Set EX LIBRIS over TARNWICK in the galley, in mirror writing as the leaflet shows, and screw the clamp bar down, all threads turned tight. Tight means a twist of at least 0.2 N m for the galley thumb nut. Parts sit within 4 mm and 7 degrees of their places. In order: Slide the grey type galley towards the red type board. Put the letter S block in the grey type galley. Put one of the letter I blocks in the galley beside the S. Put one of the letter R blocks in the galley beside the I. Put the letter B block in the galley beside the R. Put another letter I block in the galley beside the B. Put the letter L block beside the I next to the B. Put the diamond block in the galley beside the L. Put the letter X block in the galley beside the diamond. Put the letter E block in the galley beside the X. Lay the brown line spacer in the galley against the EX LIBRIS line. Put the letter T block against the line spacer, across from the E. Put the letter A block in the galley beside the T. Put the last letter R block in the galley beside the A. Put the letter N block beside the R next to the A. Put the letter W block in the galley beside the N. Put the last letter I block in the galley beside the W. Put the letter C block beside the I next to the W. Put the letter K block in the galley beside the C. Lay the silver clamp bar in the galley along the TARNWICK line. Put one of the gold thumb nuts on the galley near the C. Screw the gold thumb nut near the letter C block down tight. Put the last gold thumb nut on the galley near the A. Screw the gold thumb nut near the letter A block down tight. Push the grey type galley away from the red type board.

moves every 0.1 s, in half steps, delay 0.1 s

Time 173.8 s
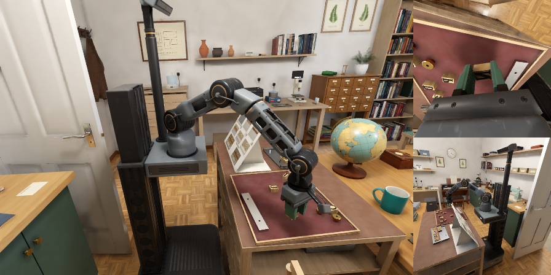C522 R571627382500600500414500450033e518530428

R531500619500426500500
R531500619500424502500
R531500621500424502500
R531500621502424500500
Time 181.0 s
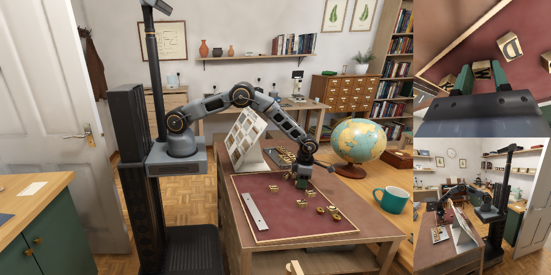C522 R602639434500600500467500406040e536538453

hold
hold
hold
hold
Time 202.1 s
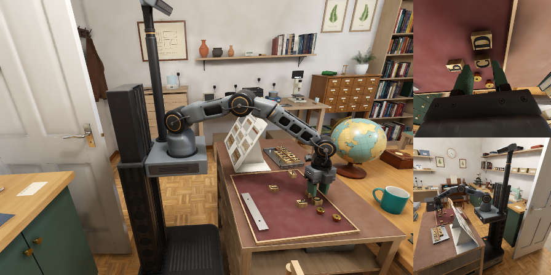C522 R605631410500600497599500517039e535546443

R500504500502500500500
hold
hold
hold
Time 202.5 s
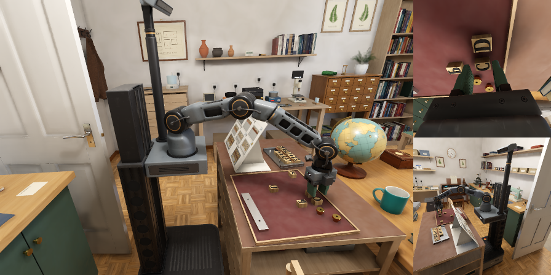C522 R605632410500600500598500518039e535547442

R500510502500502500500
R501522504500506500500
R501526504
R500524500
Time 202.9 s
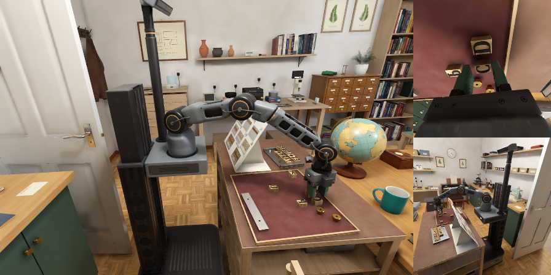C522 R605635411500600500599500515039e535548442

R500518500
R500512500
hold
hold
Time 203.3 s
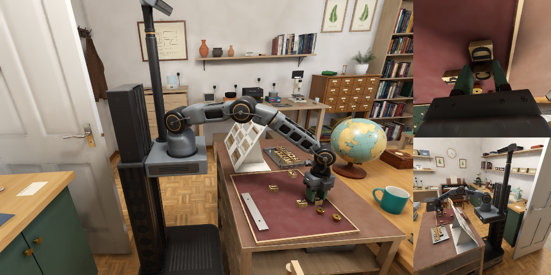C522 R605639411500600500599500515039e536551442

R500500500500500500488
hold
hold
hold
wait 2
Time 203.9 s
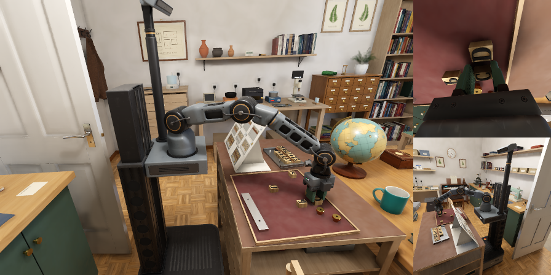C522 R605639411500600500599500515033e536551442

hold
R500500500500500500493
R500500500500500500504
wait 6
R500486500
R500472500
R500454510
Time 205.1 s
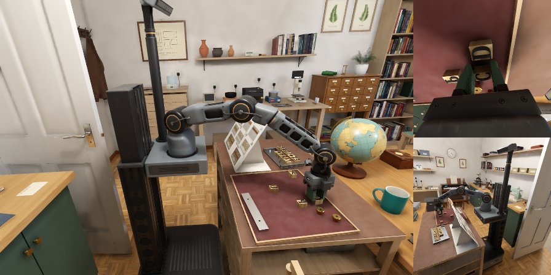C522 R606637411500600500599500515033e536550442

R498448525
R498460549
R496480578
R496492604
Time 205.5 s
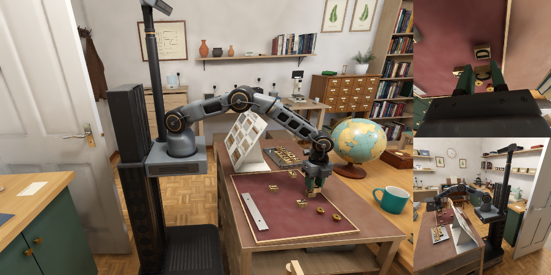C522 R605628419500600500599500515033e534541446

R497498620
R496500624
R496500624
R494500627
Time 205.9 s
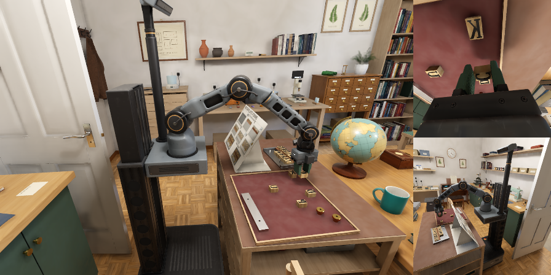C522 R604627445500600500599500515033e534532458

R494500627
R496500626
R496500626
R496500624
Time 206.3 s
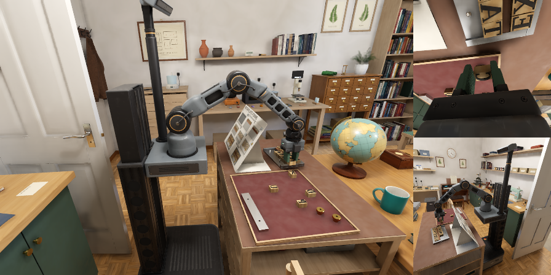C522 R603627474500600499599500515033e534528472

R494500627
R494500627
R496500624
R496500616
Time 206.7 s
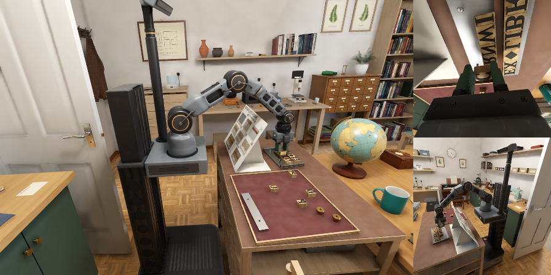C522 R601627502500600499599500515033e533529486

R496500604
R497506582
R497514559
R499528535
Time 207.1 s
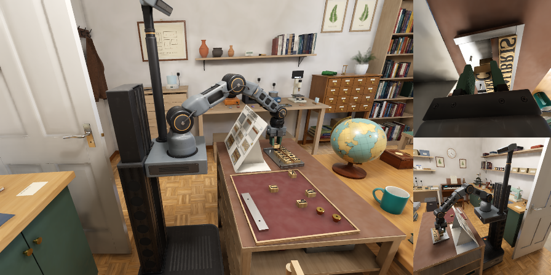C522 R600629524500600499599500515033e533534499

R500540514
R501534504
R500522500
R504514497
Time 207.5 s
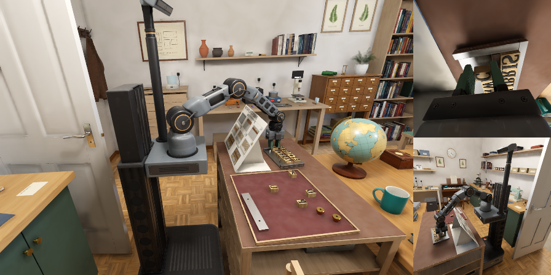C522 R600635526500600500599500515033e534538500

R509510492
R509508491
R507508493
R505506495
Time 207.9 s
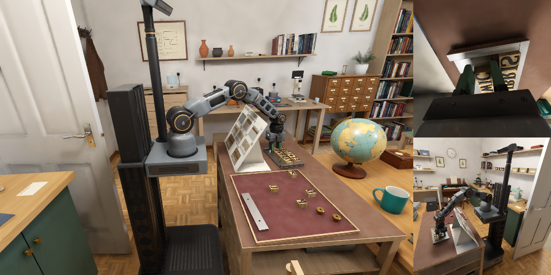C522 R602638525500600500599500515033e536541500

hold
R502502500
R502502502500500500510
R502502502500500500504
hold
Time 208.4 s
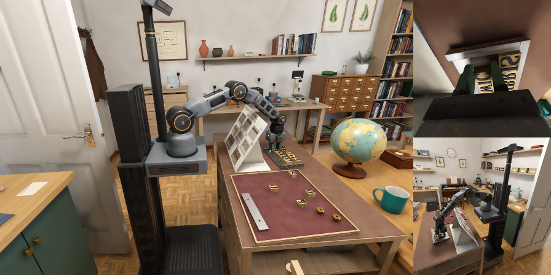C522 R602638524499600500599501515033e536542500

hold
hold
hold
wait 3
R498486502
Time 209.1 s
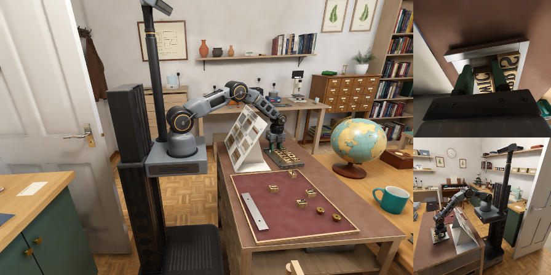C522 R602639525500600500599500515037e536542500

R496474503500502500503
R497468492500508500500
R498470474500516500500
R498480448500534500500
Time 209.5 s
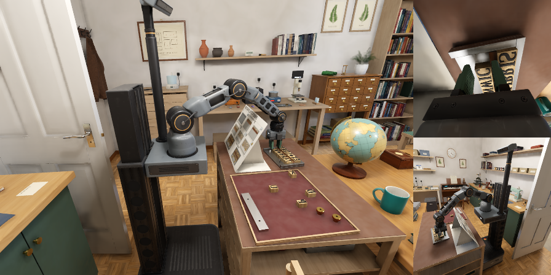C522 R602634524500600500599500512037e535539499

R498494421500554500500
R498500397502570500500
R495500383502580500500
R494500377500584500500
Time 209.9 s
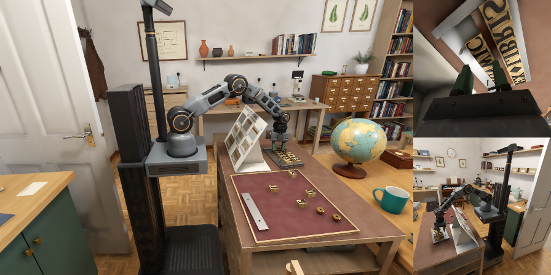C522 R601632508500600500596500473040e534532491

R494500377498584500500
R496500375500586500500
R495500379500584500500
R495500393500574500500
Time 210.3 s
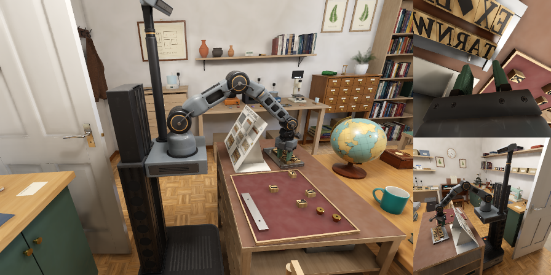C522 R600632477500600500553500415040e534528474

R498498411500560500500
R498498436500544500500
R497500456498530500500
R498504478498516500500
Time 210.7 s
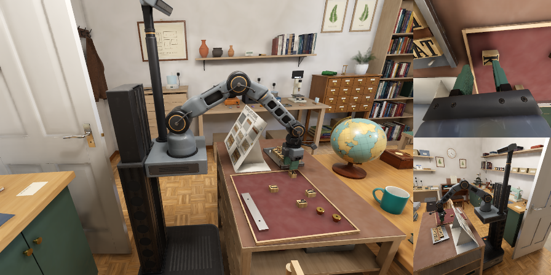C522 R600631459500600501514500401040e534528466

R501506492
hold
R500500500500500500500
R500500502
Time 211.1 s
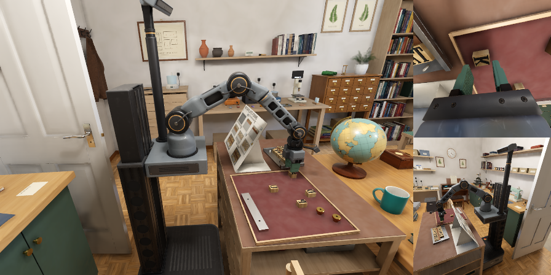C522 R600632457500600500509500400040e534529465

hold
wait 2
R500510498
R500520498
R500524498
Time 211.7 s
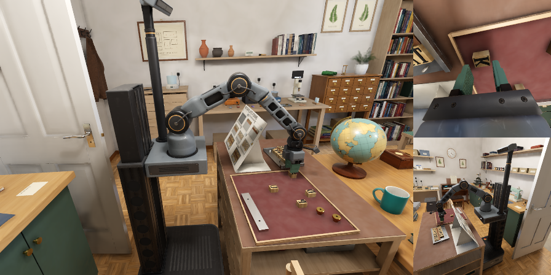C522 R600634457500600500509500400040e534530465

R500524500
R500520500
R500512500
hold
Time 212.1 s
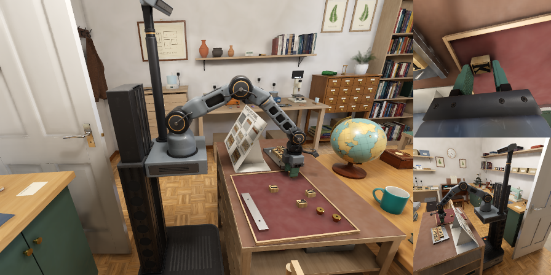C522 R600639457500600500509500400040e536533465

hold
R500500500500500500487
hold
hold
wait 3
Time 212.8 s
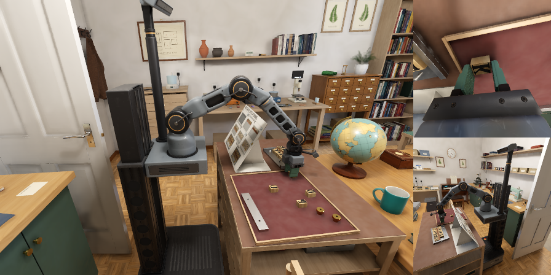C522 R600639457500600500509500400033e536533465

hold
R500500500500500500493
R500500500500500500504
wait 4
R500488500
R500474502
R499456508500504500500
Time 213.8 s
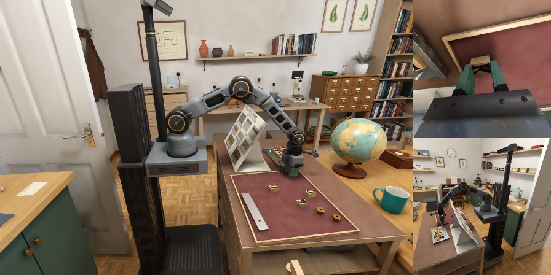C522 R600637457500600500509500400033e535531465

R499448520500512500500
R499458547500526500500
R501478571500542502500
R501492597500556502500
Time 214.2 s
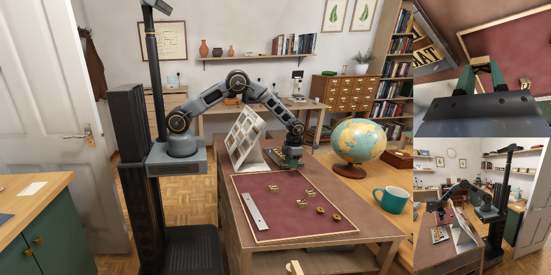C522 R599628462501600500498500400033e532526468

R500498615502566500500
R499500622502572498500
R499500622502572500500
R502500623502572500500
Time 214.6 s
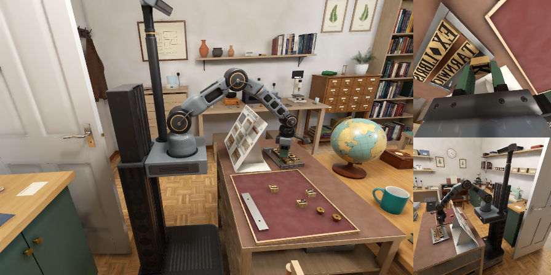C522 R599627486500600500451500413033e532526480

R501500621502574500500
R499500618502570500500
R499500609502564500500
R500504591500554500500
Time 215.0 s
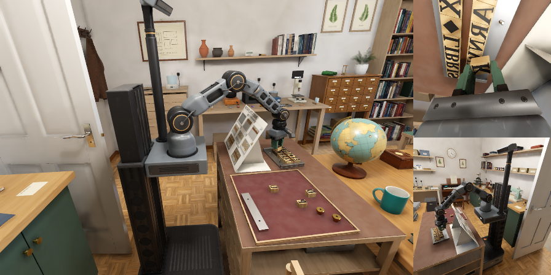C522 R599627514500600500413500451033e532530493

R501508571500544500500
R501518544502528500500
R500530524502514500500
R500530510500506500500
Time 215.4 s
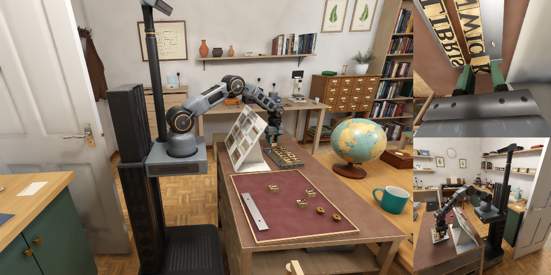C522 R599629530500600500402500482033e532536501

R502520502
R503510491
R504504487
R502504489
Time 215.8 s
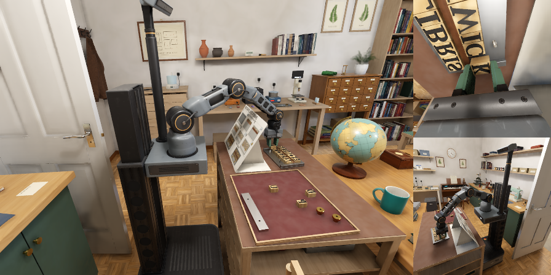C522 R600634530500600500401500485033e534539502

R501506494
R502508498
R504512499
R506514501
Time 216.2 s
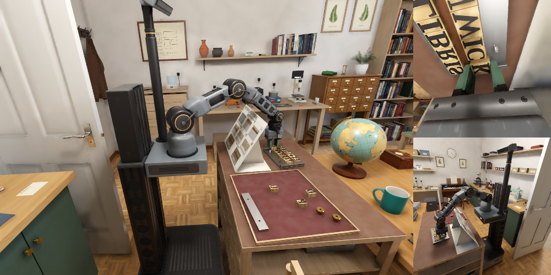C522 R600635529500600500401500485033e534540502

R506514501
R506508499
R504504499
R500502502
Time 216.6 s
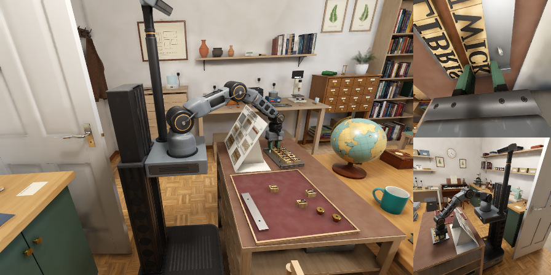C522 R601638529499600500401499485033e535543502

R500502502502500498510
R500500502502500498504
R500500502500500500500
hold
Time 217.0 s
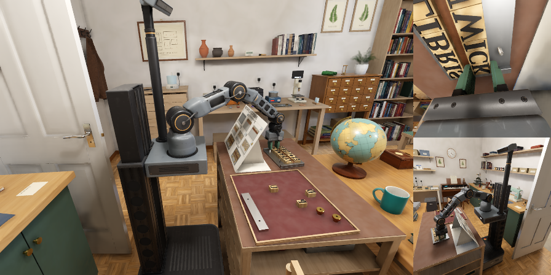C522 R601638529500600500401500485033e535543502

hold
R500500500
hold
hold
R498486502
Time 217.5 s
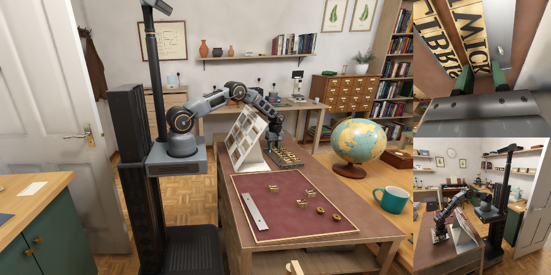C522 R601638530500600500401500485037e535543502

R498472500500500500503
R498472488
R501478467
R502488437
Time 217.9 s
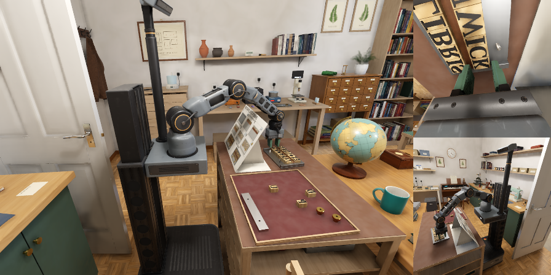C522 R601634529500600500401500485040e534539501

R502494409
R500500385
R496500373
R487500368
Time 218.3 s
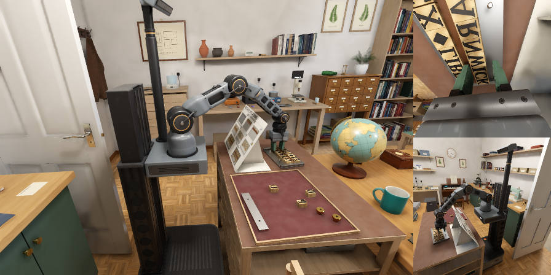C522 R601632510500600500401500485040e535533492

R481500369
R471500371
R463500372
R454498376498502500500
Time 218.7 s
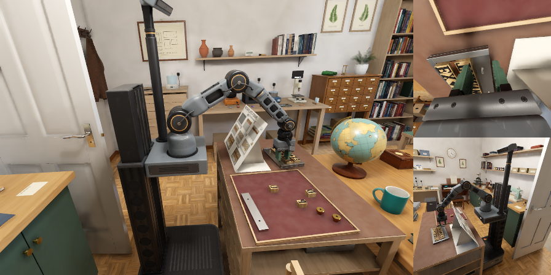C522 R597632481500600500401500485040e533527477

R446500381
R439500384
R433500387
R428500390
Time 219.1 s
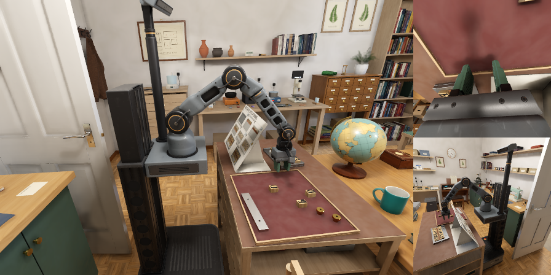C522 R584632451500600500401500486040e526519460

R422500393
R416500396
R415500398
R413500402
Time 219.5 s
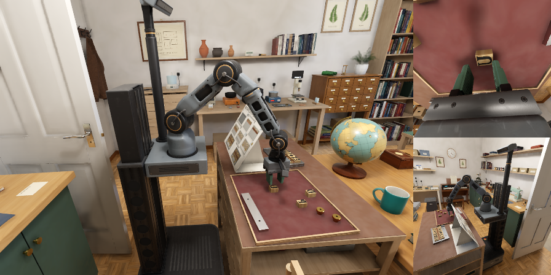C522 R566632427500600500401500486040e517515448

R412500407
R418498416
R427500427
R445500446
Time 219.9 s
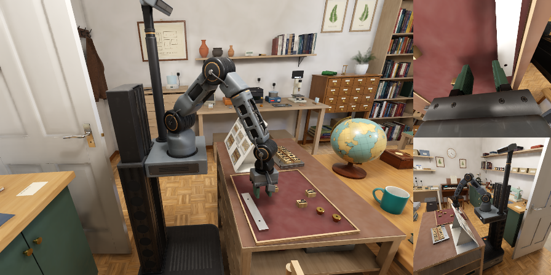C522 R549632409501600500401501486040e510513440

R462500464
R481502481
R495506493
hold
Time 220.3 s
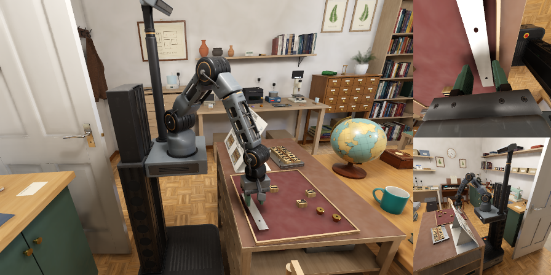C522 R540633400500600500401500486040e506513435

hold
R500500500
hold
R500502500
R500512498
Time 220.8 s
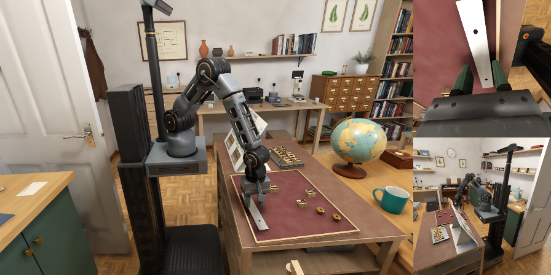C522 R540633400500600500401500486040e506513434

R497522496
R499528496
R500528500
R500522502
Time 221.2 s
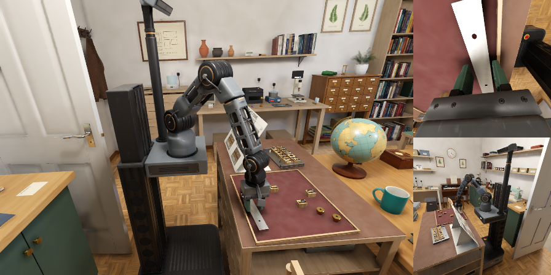C522 R540639400500600500401500486040e508517432

R500514500
hold
hold
R500498500500500500485
R500500500
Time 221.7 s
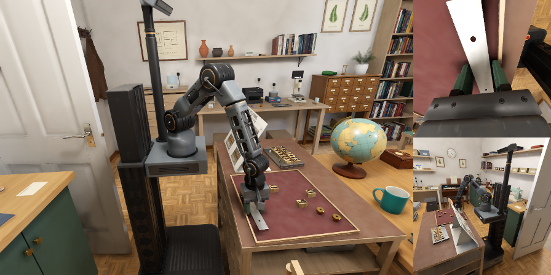C522 R540641400500600500401500486040e509518431

hold
hold
hold
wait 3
R500492500
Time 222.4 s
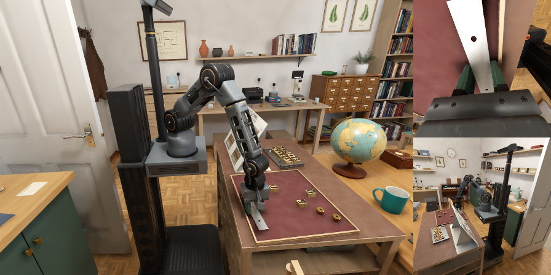C522 R540641400500600500401500486033e509518431

R500482500
R500468502
R503456504
R512454512
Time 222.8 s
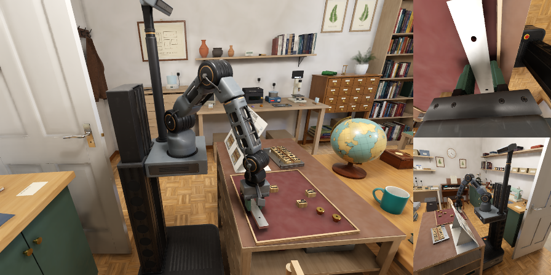C522 R540636400500600500401500486033e507516433

R522464523
R534478535
R546490547
R556496560
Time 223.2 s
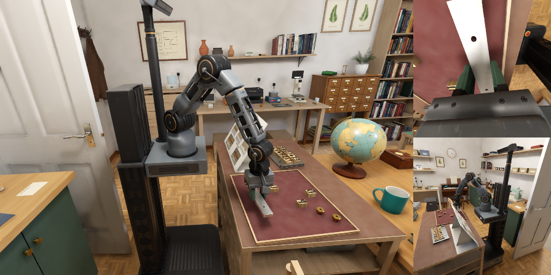C522 R546629406500600500401500486033e507511438

R561498567
R564498569
R564500571
R562500573
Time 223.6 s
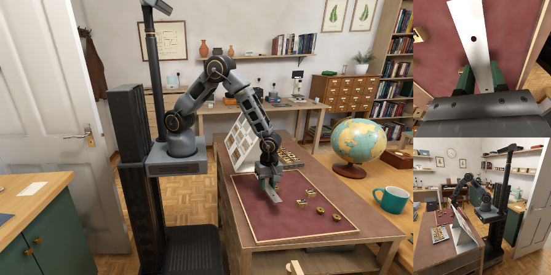C522 R560629421500600500401500486033e513512446

R560498573
R560498573
R559500576
R557500578
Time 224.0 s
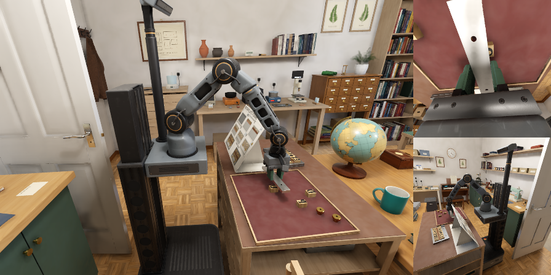C522 R573629438500600500401500486033e520514454

R553498579
R551498579
R549498581
R544498584
